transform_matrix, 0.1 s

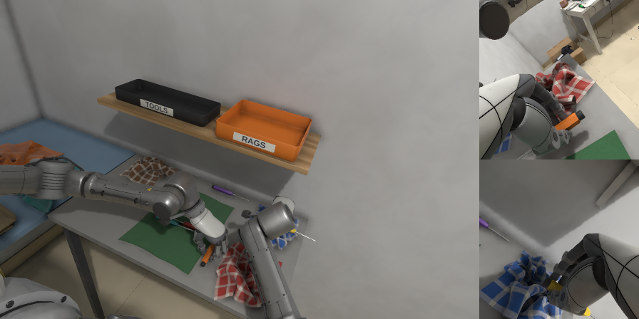R 712 -303 94, 28 0 -96, 96 0 28, 12, tips 16 34 134, 25 63 136, 6 62 135, -11 60 132. L 526 -156 46, 1 -1 -100, -1 100 -1, 13, tips 16 -35 134, 24 -64 136, 7 -64 135, -11 -62 131. Base. Camera 62 -352 752, 78 25 -57, 38 -91 13
right matrix: -0.002 0.961 0.275 0.712 1.000 0.002 0.001 -0.303 0.000 0.275 -0.961 0.094; gripper: 0.012; thumb: 0.016 0.034 0.134; index: 0.025 0.063 0.136; middle: 0.006 0.062 0.135; ring: -0.011 0.060 0.132
left matrix: -1.000 -0.011 0.007 0.526 -0.011 1.000 -0.007 -0.156 -0.007 -0.007 -1.000 0.046; gripper: 0.013; thumb: 0.016 -0.035 0.134; index: 0.024 -0.064 0.136; middle: 0.007 -0.064 0.135; ring: -0.011 -0.062 0.131
base: 0.000 0.000 0.000

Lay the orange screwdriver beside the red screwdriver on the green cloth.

right gripper: 0.000; thumb: 0.018 0.056 0.126; index: 0.023 0.050 0.131; middle: 0.006 0.055 0.132; ring: -0.011 0.056 0.130
left matrix: -0.991 -0.133 0.035 0.530 -0.134 0.991 -0.024 -0.149 -0.031 -0.029 -0.999 0.049; gripper: 0.000; thumb: 0.017 -0.056 0.126; index: 0.023 -0.051 0.131; middle: 0.006 -0.060 0.133; ring: -0.012 -0.058 0.130
